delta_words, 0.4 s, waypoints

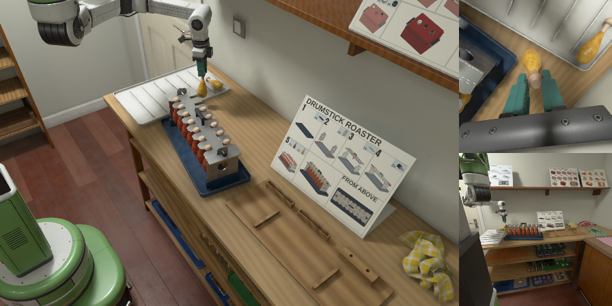R -115 830 1390, 0 100 1, 24 -1 97, 23. Base. Camera 1905, 0 68 73, 100 0 0

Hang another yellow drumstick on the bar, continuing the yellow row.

R right 29 down 1 near 95 tipnear 1 ccw 25 close 5 B500500500
